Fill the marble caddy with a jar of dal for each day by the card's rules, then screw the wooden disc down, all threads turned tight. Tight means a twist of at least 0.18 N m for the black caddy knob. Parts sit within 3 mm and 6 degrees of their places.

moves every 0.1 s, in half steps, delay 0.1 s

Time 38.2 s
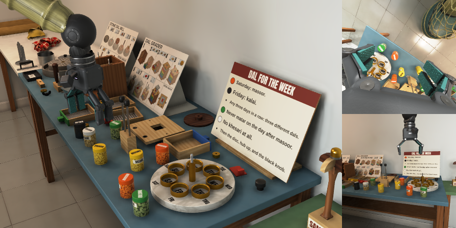C525 R441611496500600500426500568112e335495511

hold
B504500495
B516500482
R500500500 B531499465
B544498450
R503502498 B553497441
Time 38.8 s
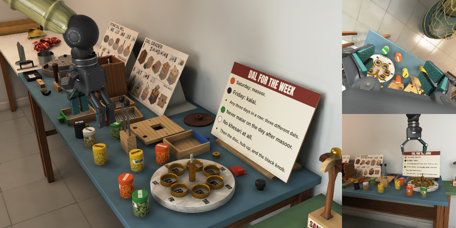C525 R444611489500600500431501573112e339495511

B558497436
B556497438
B551497443
B542498454
B528499471
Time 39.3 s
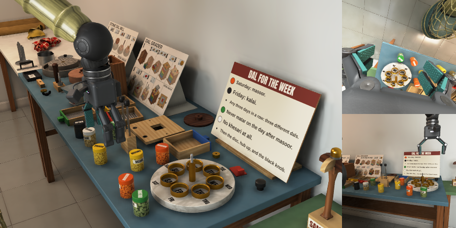C525 R455611467500600500449500586112e357495511

R497498502
R496496505
hold
hold
hold
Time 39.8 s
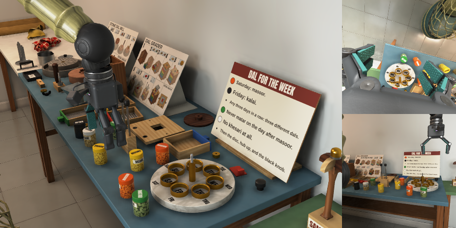C525 R456611464500600500452500588112e362495512

hold
hold
hold
hold
R506514515500500500460e519506526
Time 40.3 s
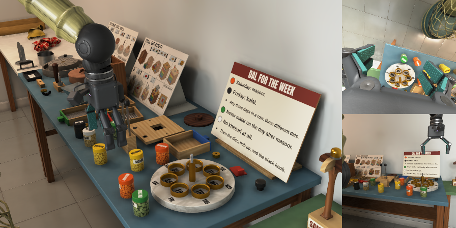C525 R457611464500600500452500588112e362495512

R516532533500498500460e539514553
R528550552500494500460e560526583
R532562561500492500500e571536594
R531570564500492500500e563534570
R529574560500492500500e551526532
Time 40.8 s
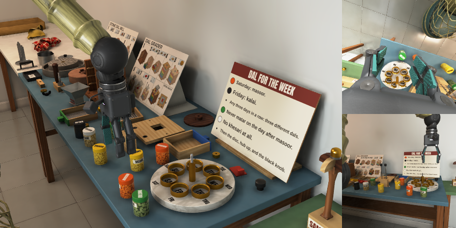C525 R462623475500600500449500586070e374500527

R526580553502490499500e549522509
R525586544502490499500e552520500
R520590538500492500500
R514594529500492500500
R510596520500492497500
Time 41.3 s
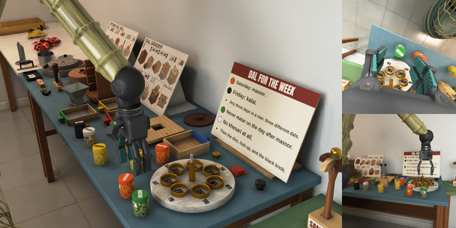C525 R469647488499600499442500581070e389507532

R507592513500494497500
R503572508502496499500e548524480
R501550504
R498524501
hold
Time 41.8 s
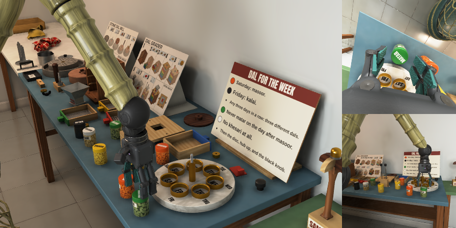C525 R470666490500600500438500579070e403514527

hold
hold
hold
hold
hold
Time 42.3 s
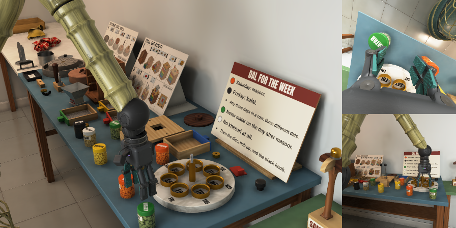C525 R470666490500600500438500579070e403514526

hold
R500480500
R501464494
R507458475
R513468453
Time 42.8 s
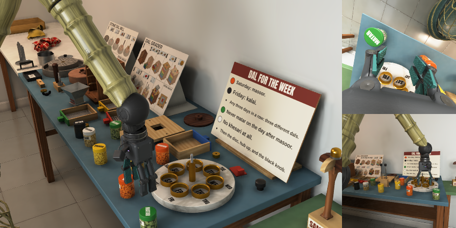C525 R471661489500600500438500579070e401513526

R518500440
R519528441e539518462
R512540459
R506534481
R499518496
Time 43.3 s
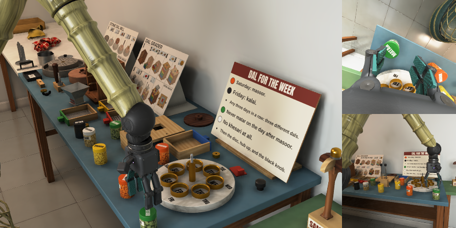C525 R474664476500600501438499579070e406515517

hold
hold
hold
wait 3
R501498502
hold
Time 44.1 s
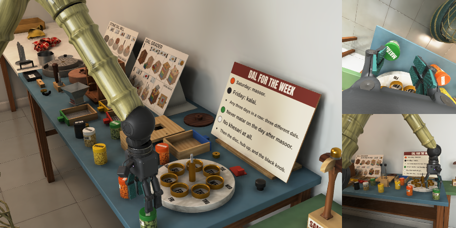C525 R474666476500600500438500579070e408516516

hold
hold
R497478500
R499460496
R505470479
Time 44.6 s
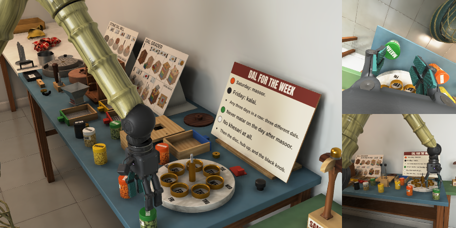C525 R475663476500600500438500579070e407515517

R510498463
R511526467
R505536484
R500522497
hold
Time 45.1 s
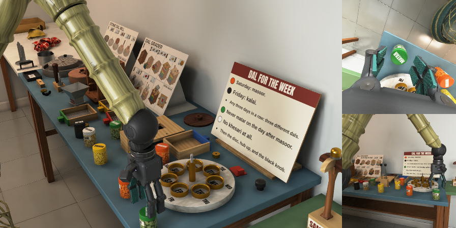C525 R476666469500600500438499579070e409516511

hold
hold
R501514502
R501528502e521516502
R501536502e524518500
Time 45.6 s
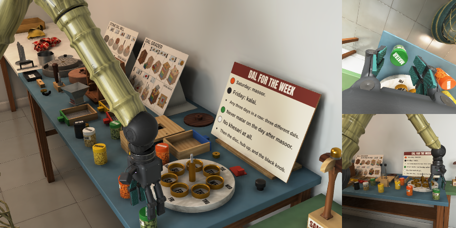C525 R476668470500600500438500579070e410517511

R501536502e521516492
R498528501e517514490
R499520498e511510492
R498510501e506504495
Re502500499
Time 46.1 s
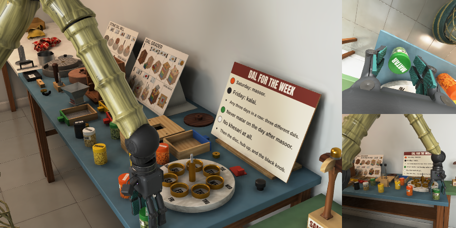C525 R477676469500600500438500579070e415521509

hold
hold
R500500500499500498471
hold
hold
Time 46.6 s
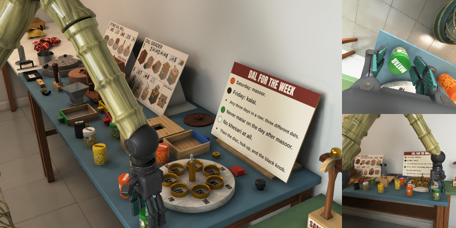C525 R477676469501600500438501579065e416521509

hold
hold
hold
R501486502
R504466505
R516446515500496500500
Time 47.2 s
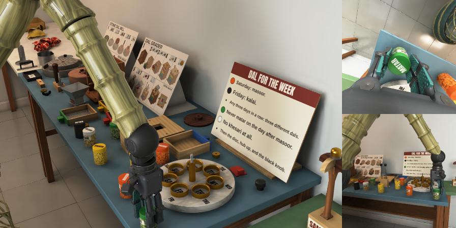C525 R477675470501600500438501579046e415521510

R532434531500492500500
R550436545498484501500
R560448553498474501500
R567456558501468502500e501504522
R568462557502466499500e506506515
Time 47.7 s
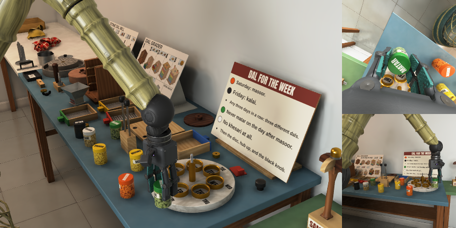C525 R489659480500600499427501569046e410518518

R570464558502466499500e508508511
R569466561502466499500
R570470563500468500500
R569476561500472500500
R560486553500480497500
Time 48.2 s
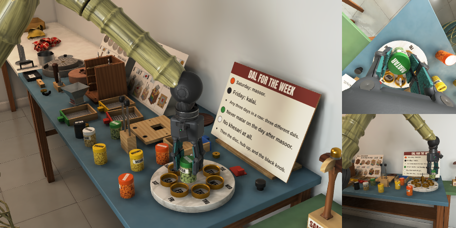C525 R508651496500600499410500543046e413520521

R540502535e522520514
R521510519
R509506509
R501502502500500500500
R497498500
